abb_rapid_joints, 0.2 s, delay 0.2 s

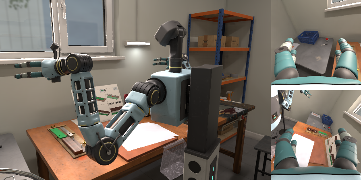R joints 4 53 54 114 -42 99 -143, 320 -324 456, 30 93 -21, 90 -20 38, 112, tips 19 -66 131, 19 66 131, -19 66 131, -19 -66 131. L joints 6 49 66 131 -118 89 -97, 385 525 485, 96 20 -19, 17 -97 -19, 112, tips 19 66 131, 19 -66 131, -19 -66 131, -19 66 131. Torso joints 682. Base. Camera -369 891 574, 59 -78 -21, -80 -60 0
T_ROB_R: MoveAbsJ [4.0,53.1,53.7,113.7,-42.2,98.5,-143.2], vmax, fine, tool0;
T_ROB_R: g_MoveTo 111.7;
T_ROB_R: Set_thumb [18.6,-65.9,131.2];
T_ROB_R: Set_index [18.6,65.7,131.2];
T_ROB_R: Set_middle [-18.6,65.7,131.2];
T_ROB_R: Set_ring [-18.6,-65.7,131.2];
T_ROB_L: MoveAbsJ [6.3,48.5,65.8,130.6,-117.6,89.3,-97.0], vmax, fine, tool0;
T_ROB_L: g_MoveTo 111.7;
T_ROB_L: Set_thumb [18.6,66.1,131.0];
T_ROB_L: Set_index [18.6,-66.1,131.0];
T_ROB_L: Set_middle [-18.6,-66.1,131.0];
T_ROB_L: Set_ring [-18.6,66.1,131.0];
Set_torso [682.2];
Set_base [0.0,0.0,0.0];

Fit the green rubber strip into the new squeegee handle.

T_ROB_R: MoveAbsJ [4.0,53.2,53.5,113.6,-42.3,98.4,-143.3], vmax, fine, tool0;
T_ROB_L: MoveAbsJ [6.3,48.5,65.7,130.6,-117.7,89.2,-97.0], vmax, fine, tool0;
Set_base [11.6,15.7,-0.4];
